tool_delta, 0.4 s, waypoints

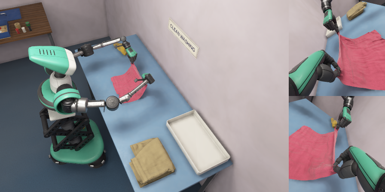R 30 1353 1251, -2 99 13, -17 -13 98, 0, tips 14 43 123, 17 53 124, 7 45 62, -10 43 56, -22 41 51. L -84 1355 1503, 9 99 -10, -65 14 75, 0, tips 12 -43 123, 17 -52 124, 6 -45 63, -10 -43 56, -22 -42 51. Base. Camera 2320, 2 77 63, 100 -2 0

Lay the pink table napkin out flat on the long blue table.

R641470561511502489500t505528485i506472484m500500500r500500500l500500500 L619560557490502523500t507470485i506528484m500500500r500500500l501501501 B500500500
